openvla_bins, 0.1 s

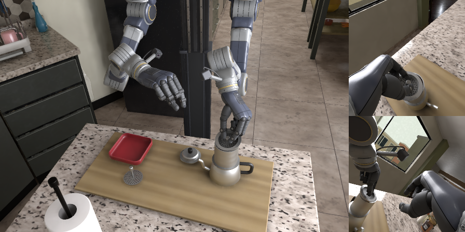R 13 -33 857, 50 86 11, 51 -19 -84, 11, tips 15 28 125, 15 64 126, 6 44 74, -10 40 66, -21 39 60. L 161 65 895, -24 90 35, -72 -41 56, 1, tips 15 -35 124, 16 -57 125, 6 -44 72, -10 -40 64, -21 -39 58. Base. Camera 795, -6 -78 -62

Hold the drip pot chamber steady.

128 128 128 128 128 128 29 128 128 128 128 128 128 128 128 128 128 128 128 128 128 128 128 125 126 125 127 130 0 128 128 128 128 128 128 128 128 127 128 128 127 128 128 128 128 128 128
